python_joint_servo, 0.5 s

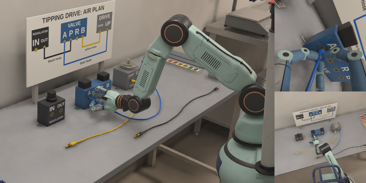R joints 5 46 112 19 -60 56, 636 -130 899, 89 -36 -29, -19 -86 47, 8, tips 0 -13 133, 12 7 132, -9 5 133. Torso joints 268. Base. Camera 75 1590 1769, 19 -89 -41, -96 -25 9
arm.servo_j([0.086, 0.804, 1.961, 0.329, -1.050, 0.986])
arm.gripper.move(0.008)
arm.move_thumb(0.000, -0.013, 0.133)
arm.move_index(0.012, 0.007, 0.132)
arm.move_middle(-0.009, 0.005, 0.133)
torso.move(0.268)
base.move(0.000, 0.000, 0.000)

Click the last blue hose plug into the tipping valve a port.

arm.servo_j([0.082, 0.797, 1.978, 0.333, -1.063, 0.988])
arm.gripper.move(0.002)
arm.move_thumb(0.000, -0.017, 0.131)
arm.move_index(0.013, 0.007, 0.130)
arm.move_middle(-0.013, 0.007, 0.130)
